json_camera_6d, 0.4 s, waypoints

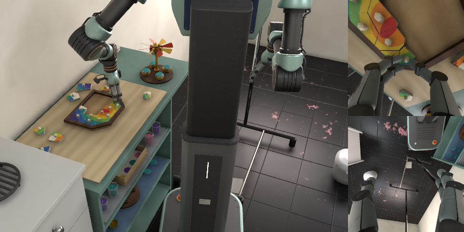R 414 -162 1768, -1 78 63, -100 -7 7, 126, tips 0 -75 146, 12 74 147, -12 74 147. L -269 -82 1846, 6 82 57, -42 -50 76, 13, tips 0 16 145, 12 -17 147, -12 -12 146. Base. Camera 1955, 1 -78 -63
{"right": {"position": [0.414, -0.162, 1.768], "rotation": [-0.098, 0.626, -0.774, -0.995, -0.069, 0.071], "gripper": 0.126, "thumb": [0.000, -0.075, 0.146], "index": [0.012, 0.074, 0.147], "middle": [-0.012, 0.074, 0.147]}, "left": {"position": [-0.269, -0.082, 1.846], "rotation": [-0.905, 0.287, -0.315, -0.422, -0.497, 0.758], "gripper": 0.013, "thumb": [0.000, 0.016, 0.145], "index": [0.012, -0.017, 0.147], "middle": [-0.012, -0.012, 0.146]}, "base": [0.000, 0.000, 0.000]}

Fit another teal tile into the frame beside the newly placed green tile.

{"right": {"position": [0.414, -0.162, 1.768], "rotation": [-0.098, 0.627, -0.773, -0.995, -0.069, 0.070], "gripper": 0.126, "thumb": [0.000, -0.075, 0.146], "index": [0.012, 0.074, 0.147], "middle": [-0.012, 0.074, 0.147]}, "left": {"position": [-0.277, -0.125, 1.858], "rotation": [-0.810, 0.387, -0.441, -0.584, -0.458, 0.670], "gripper": 0.019, "thumb": [0.000, 0.019, 0.145], "index": [0.012, -0.018, 0.147], "middle": [-0.012, -0.017, 0.147]}, "base": [0.000, 0.000, 0.000]}
